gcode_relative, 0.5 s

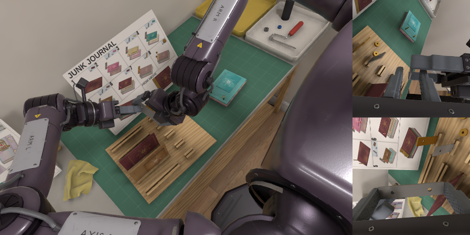R 500 45 210, 71 20 -67, -65 -19 -74, 104. L 529 74 236, -31 -76 -56, -71 -21 67, 26. Base. Camera 118 250 831, 41 -33 -85, -77 -63 -13

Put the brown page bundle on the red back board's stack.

T1 G91 G1 X-13.4 Y-60.2 Z-21.3 A-2.1 B10.3 C-3.3 S90.0
T2 G91 G1 X-17.7 Y19.1 Z-11.9 A2.9 B-11.1 C-6.9 S26.2
